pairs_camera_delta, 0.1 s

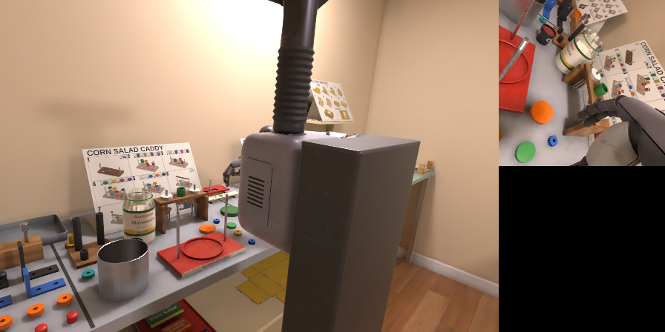R -38 62 1009, -6 97 23, -99 -4 -10, 68, tips 13 -1 105, 20 79 105, 5 80 105, -8 34 56. Base. Camera 1317, 6 -97 -23

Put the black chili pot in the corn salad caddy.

position x=-61 y=+18 z=-38 rotation rx=+0.0 ry=-1.4 rz=-0.3 grip=-1 thumb thumb_x=+0 thumb_y=+0 thumb_z=+0 index index_x=+0 index_y=+0 index_z=+0 middle middle_x=+0 middle_y=+0 middle_z=+0 ring ring_x=+0 ring_y=+0 ring_z=+0
